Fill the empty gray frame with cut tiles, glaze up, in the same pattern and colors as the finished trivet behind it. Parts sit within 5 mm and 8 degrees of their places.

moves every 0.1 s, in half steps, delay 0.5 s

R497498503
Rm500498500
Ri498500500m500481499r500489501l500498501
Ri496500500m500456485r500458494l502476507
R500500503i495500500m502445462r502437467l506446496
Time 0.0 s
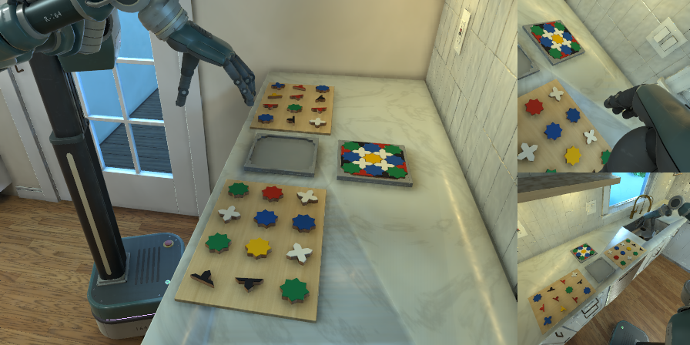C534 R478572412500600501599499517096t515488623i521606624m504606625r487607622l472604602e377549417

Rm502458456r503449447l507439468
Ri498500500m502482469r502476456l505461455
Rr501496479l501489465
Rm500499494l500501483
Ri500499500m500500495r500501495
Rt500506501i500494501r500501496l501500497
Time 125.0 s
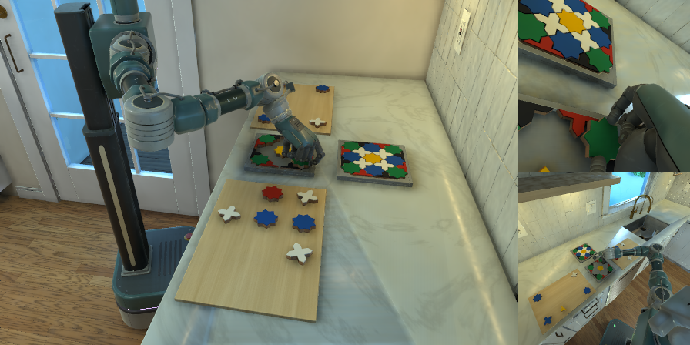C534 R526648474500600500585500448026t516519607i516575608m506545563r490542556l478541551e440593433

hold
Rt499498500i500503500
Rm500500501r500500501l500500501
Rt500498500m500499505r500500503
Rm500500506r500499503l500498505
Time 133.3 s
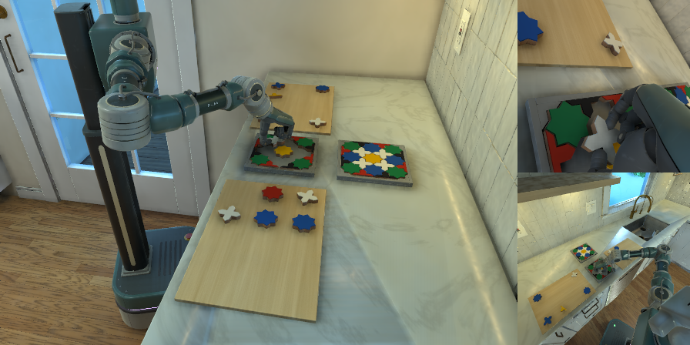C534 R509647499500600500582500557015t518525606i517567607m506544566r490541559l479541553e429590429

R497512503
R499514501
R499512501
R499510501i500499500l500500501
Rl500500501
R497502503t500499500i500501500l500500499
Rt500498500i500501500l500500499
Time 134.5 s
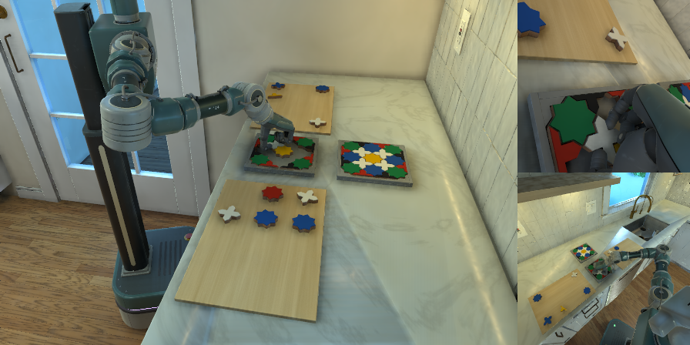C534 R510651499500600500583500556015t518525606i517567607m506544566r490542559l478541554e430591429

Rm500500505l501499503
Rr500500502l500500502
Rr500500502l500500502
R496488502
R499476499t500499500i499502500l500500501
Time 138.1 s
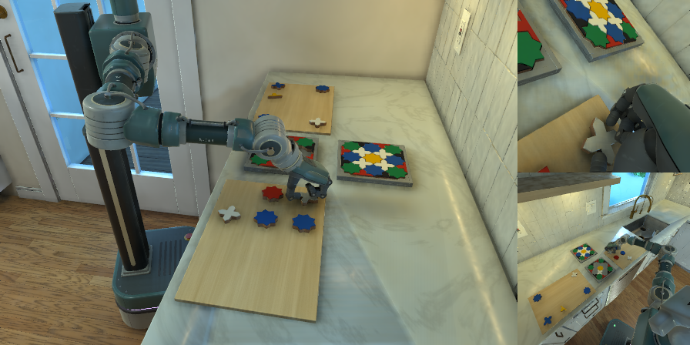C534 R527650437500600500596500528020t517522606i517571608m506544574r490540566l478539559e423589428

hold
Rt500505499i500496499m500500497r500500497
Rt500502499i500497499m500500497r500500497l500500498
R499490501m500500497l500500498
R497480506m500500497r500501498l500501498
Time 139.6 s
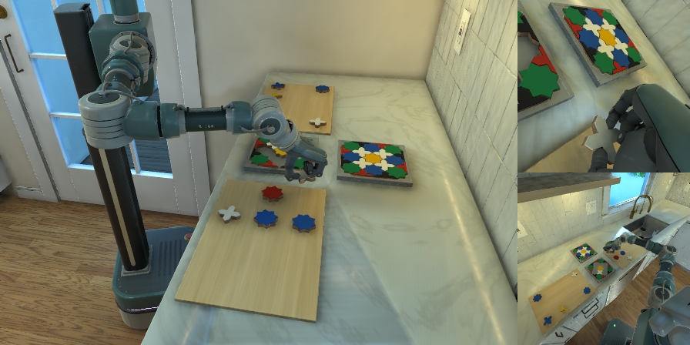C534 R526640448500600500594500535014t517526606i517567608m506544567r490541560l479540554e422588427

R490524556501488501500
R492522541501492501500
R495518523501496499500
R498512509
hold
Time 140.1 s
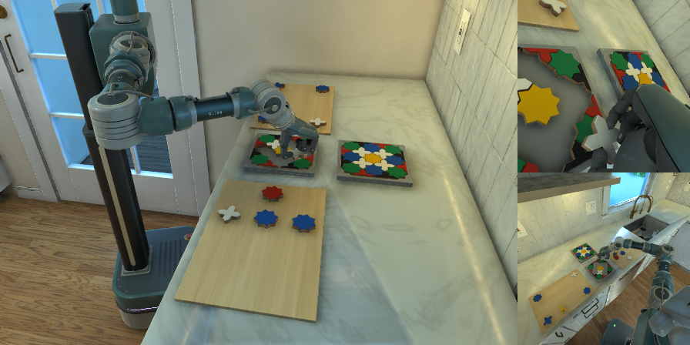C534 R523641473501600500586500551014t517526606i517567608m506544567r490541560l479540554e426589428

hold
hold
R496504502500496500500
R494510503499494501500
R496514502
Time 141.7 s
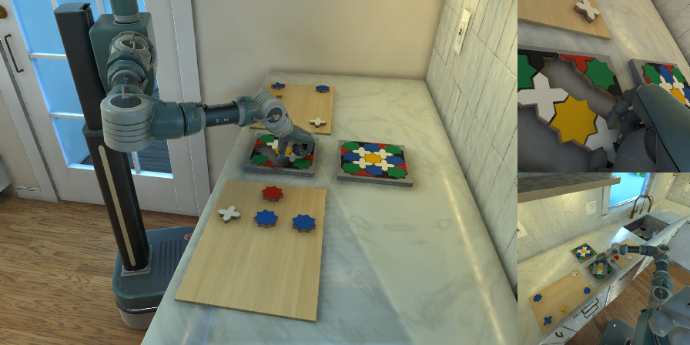C534 R521651482500600500581500558015t518526606i517568608m506544567r490541560l479540554e430591429

Rt499500500r500500502l500499503
Rm500500503r500500502
R499496501r499500502
R499488501l501500501
R496476499t500499500i500501500r500499502
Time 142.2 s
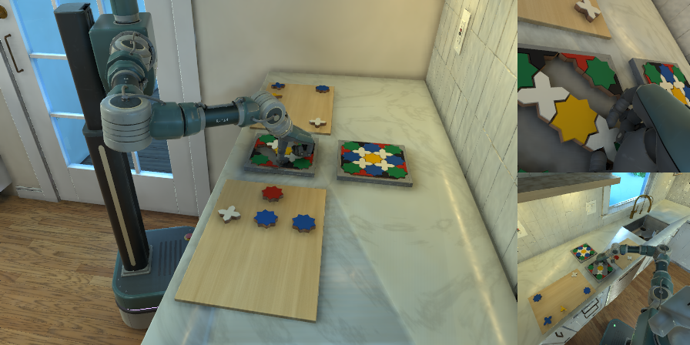C534 R521651481500600500581500558019t518523606i517570608m506544570r490541562l478540556e430591429

R485460487
R474450469500502500500
R464454451499504499500
R455466440500504500500
R446478426500504500500
R439488415500506500500
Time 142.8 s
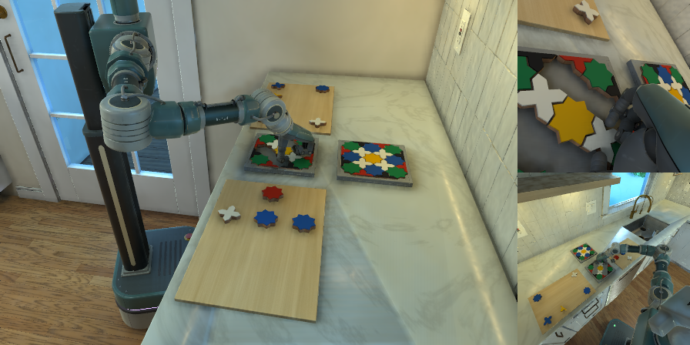C534 R521649481500600500581500558019t517523606i517570608m506544574r490541565l479539559e429591429

R438496411500506500500
R438498411500506500500
R438500411500506500500e428490508
R438502411500506500500e432500509
R438504411500506500500
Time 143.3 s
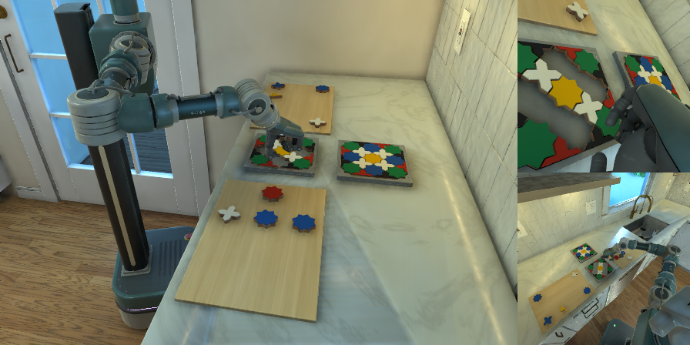C534 R512639467501600500583500556020t517522606i517571608m506544574r490540566l479539559e414585427

R441506414
R448512423499504501500
R457516437499504501500
R467520453500504500500
R476518467
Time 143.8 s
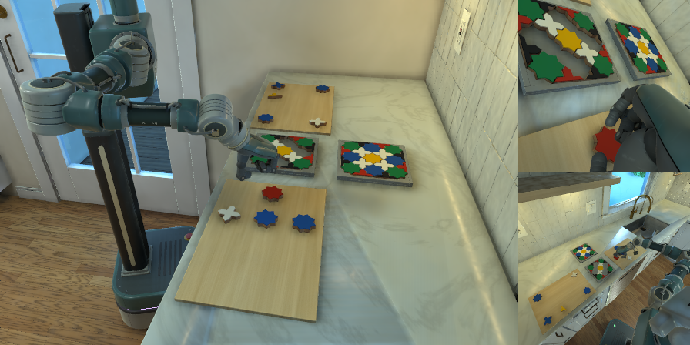C534 R495639443501600500586499551020t517522606i517571608m506544574r490540566l479539559e393581428

R488516484
R496512496
R501506501
hold
R500500503
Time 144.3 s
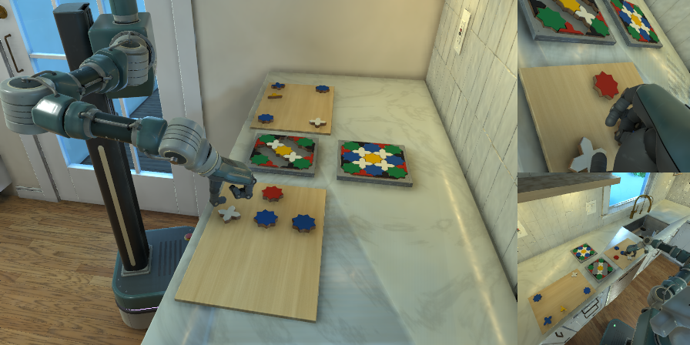C534 R482642424501600499588499548020t517522606i517571608m506544574r490540566l479539559e383582431

hold
hold
hold
hold
hold
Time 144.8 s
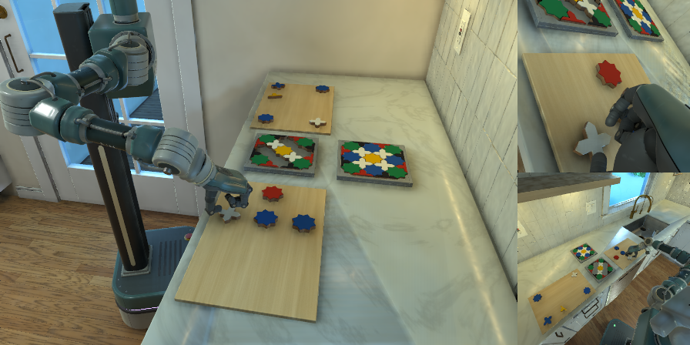C534 R480645421501600499588499547020t517522606i517571608m506544574r490540566l479539559e383583431

hold
R503510503499502501500
R503522503
R500526503
R500520503t500503500i500497500
R500514503t500505500i500495500
R500508503i500495500
Rt500499500i500495500
Rt500500499i500498499r500500499
Rt501503499i501497498m500500497r500500497l500501498
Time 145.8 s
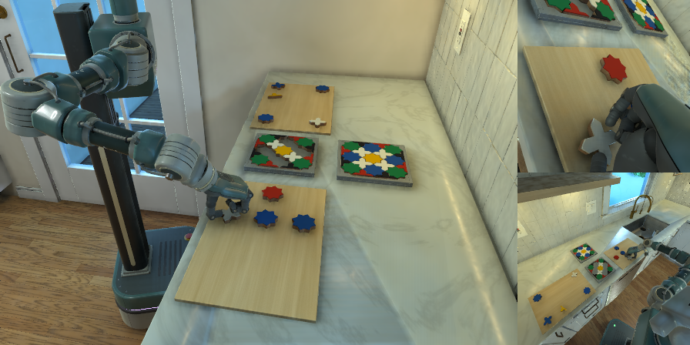C534 R481649421500600499588500547020t517522606i517571608m506544574r490540566l479539559e383583431

Rt501506498i501496497l500500497
Rm500500497r500500497
R500500503t501506498i501493498m500500497r500500497l501500498
R500498503m500500497r500500497l501501498
R500492503501500501500m500500497r500500497l501501498
R500482506501498501500t500506498m500500497r500500497l500500498
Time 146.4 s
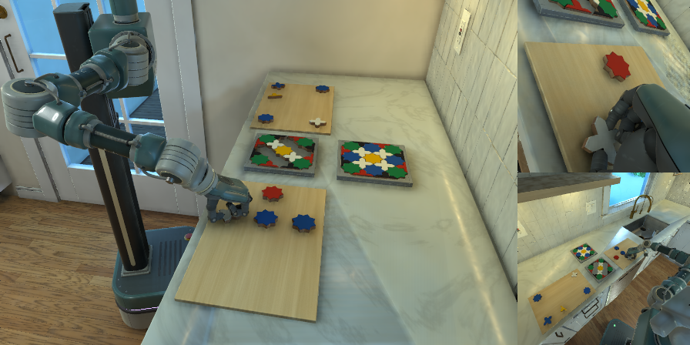C534 R481651421500600499588500547015t517525606i517566608m506544573r490540564l479539558e384583430

R505468515500490500500
R510458528500480500500m500500497r500501497l500500498
R515458543500470500500
R519464553500462500500m500500497l500501498
R526474564500452500500
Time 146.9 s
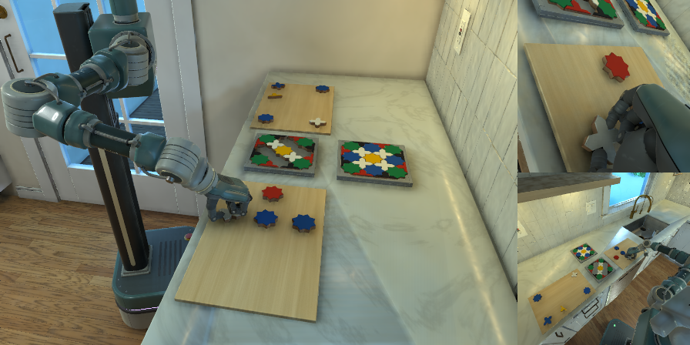C534 R481650422500600500588500547014t518526606i517567608m506544568r490540560l479540554e384583430

R530484571500446500500m500501498r499501499l500501499
R532490575500444500500
R529494575501444501500
R528498577501444501500r500502499l500501500
R529498575500444500500
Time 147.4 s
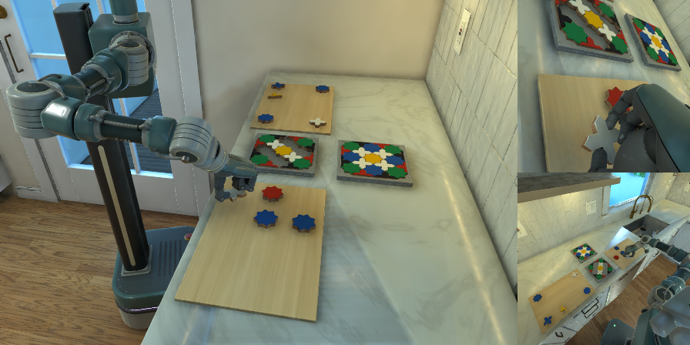C534 R484641431500600499574500567014t517526607i517567608m506544564r491541557l479540552e388583429

R529498575500444500500
R527500574500444500500
R527502574501444499500
R529504575501446499500
R529506575500446500500
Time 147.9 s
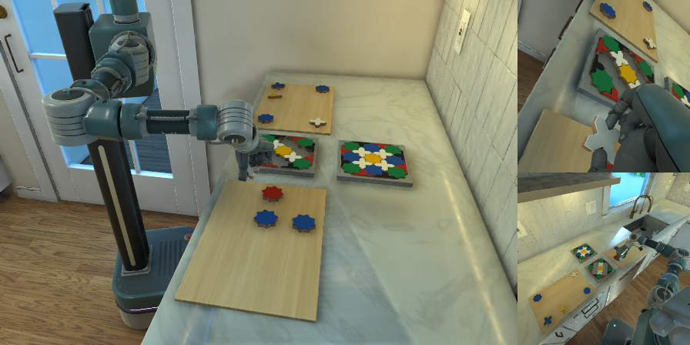C534 R493639451500600500532500595015t517526607i517567608m506545562r490542556l478542551e405586427

R527510574500446500500
R523514564500452500500
R518518554500460500500
R515520540500470500500
R510518531500478500500e539500519
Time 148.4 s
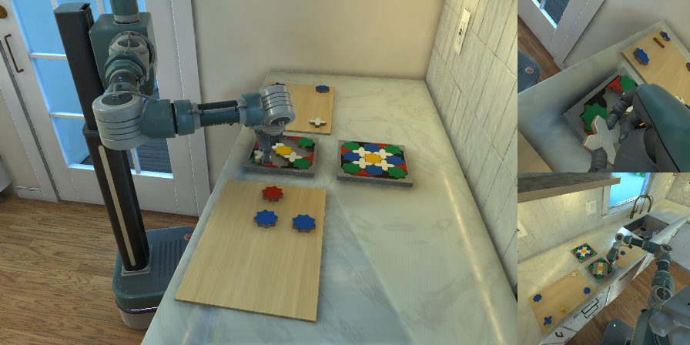C534 R501640470500600501481499598015t517526607i517567608m506545562r490543556l478542551e428589429

R504516517499488499500e522498512
R499510507
R496506502
hold
hold
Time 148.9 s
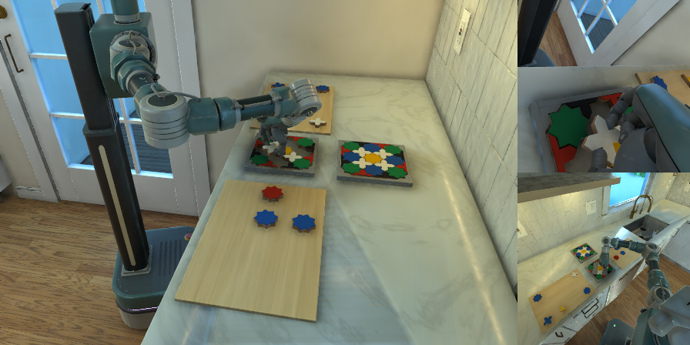C534 R507645484500600501447499584015t517526607i517567608m506545562r490543556l478542551e447593436

hold
hold
hold
R496498502
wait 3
R496500502500498500500
R494504500
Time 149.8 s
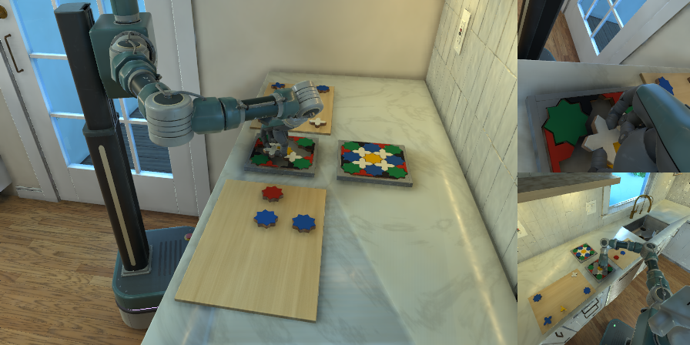C534 R508647486500600500444500583015t517526607i517567608m506545562r490543556l478542551e450593437

R494506500500498500500
R494508500
R496510502
R497512503
R499510501
R499508501t500504498i501495498
Rt500501499i500498499
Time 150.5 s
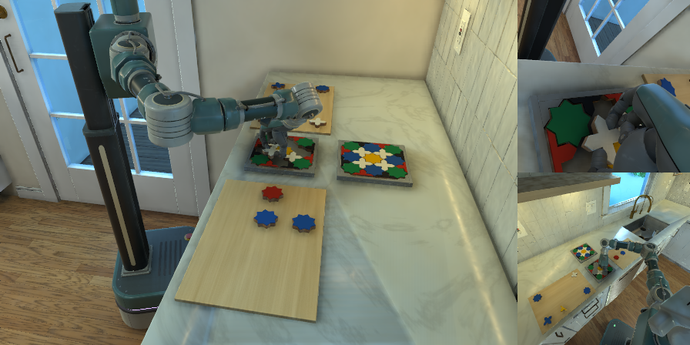C534 R507648485500600500443500582015t517526607i517567608m506545562r490543556l478542551e449593437

Rt500499500i500501500
Rt500498500
Rt500497500i500502500
Rt500497500i500503500
Rt500499500m500500501r500499501l500500501
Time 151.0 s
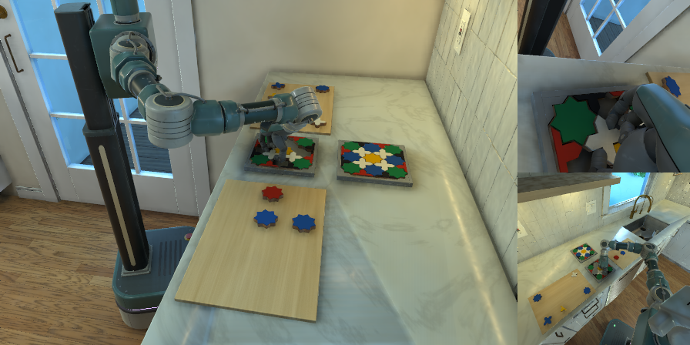C534 R507651485500600500443500582015t517526607i517567608m506545562r490543556l478542551e449594437

Rm500499506r500498504l501498503
Rm500500507l500499503
Rm500500506r500499506l501498505
Rm500500506l500499503
Rm500499505r500500502
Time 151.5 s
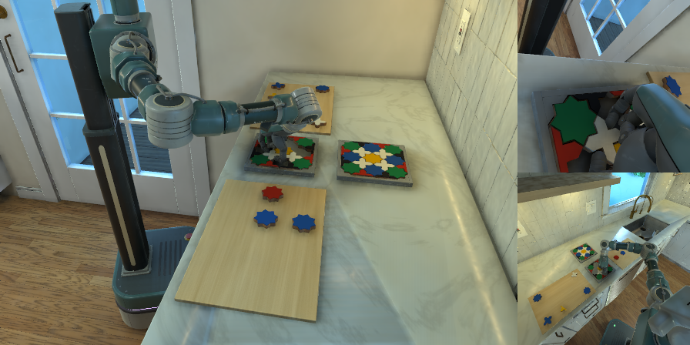C534 R507651485500600500443500582019t517523607i517570608m506545562r490543556l478542551e450594437

R497500503r500500502l500500502
R497498503r500500502
R496488502
R499476504t499499500i499501499r500500502l501500501
R508464515l501500501
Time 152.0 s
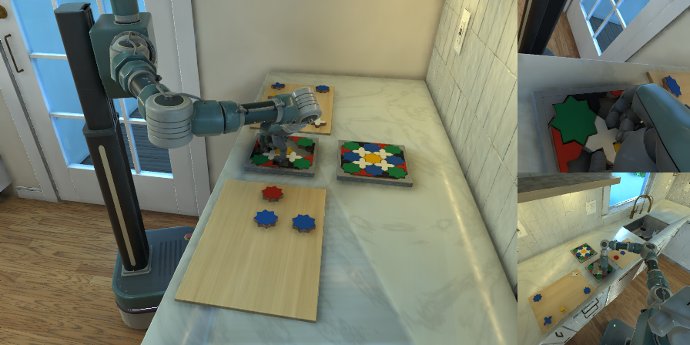C534 R507651485500600500443500582019t517523607i517571608m506544572r490541563l478540556e450594437

R518456530r500499501
R532460545
R538468556
R546478566500502500500
R553486575
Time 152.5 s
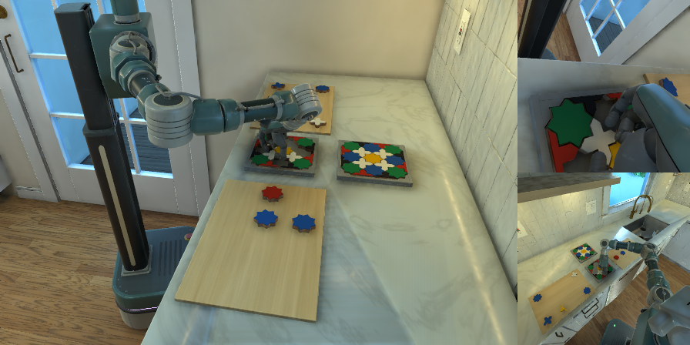C534 R507648486500600500443500582020t517523607i517571608m506543574r490541565l479539558e449594437

R556494581e564496558
R556498581
R555498580500502500500
R555500580
R555502580500502497500
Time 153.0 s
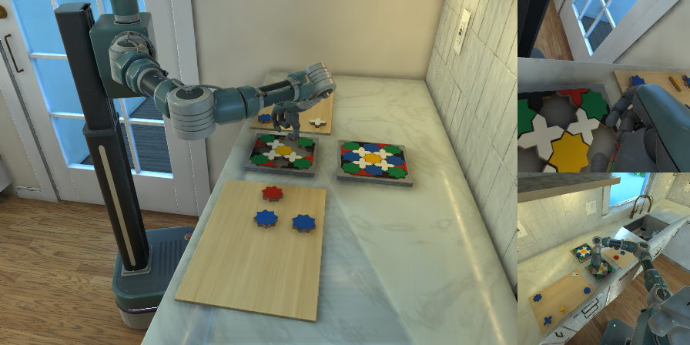C534 R517640500500600501443499582020t516522607i517572607m506543574r490540566l479539559e460593444

R553506578500502497500
R547512570
R539516558e533500571
R529518543
R521514530
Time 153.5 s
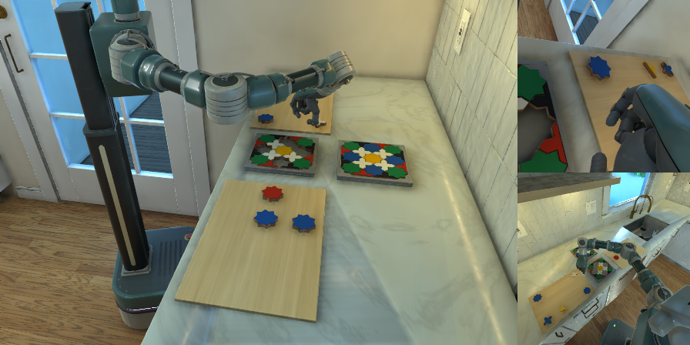C534 R533640520499600501444499583020t516522607i517572607m506543574r490540566l479539559e477593462

R508514518
R502512507
hold
R497500500500502500500
hold
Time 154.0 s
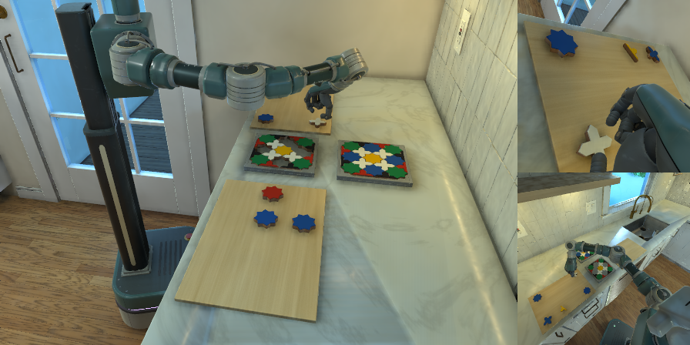C534 R544644535500600500445500583020t516522607i517572607m506543574r490540566l479539559e488594480

hold
R493510502
R492520500
R493524499
R496520502t500503500i500498500
